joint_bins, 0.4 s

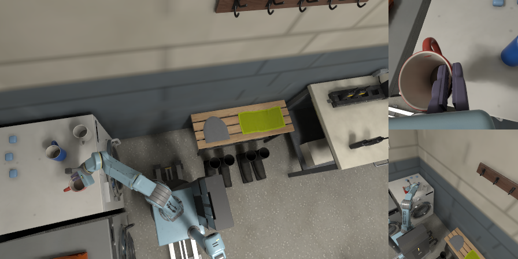R joints 62 11 20 93 37 63 73, 524 -273 187, 81 20 -56, 31 -94 11, 7. Torso joints 282. Base. Camera 119 -72 1446, -19 -26 -95, -97 21 14

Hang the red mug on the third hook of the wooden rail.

143 84 115 162 154 129 109 0 128 128 128 128
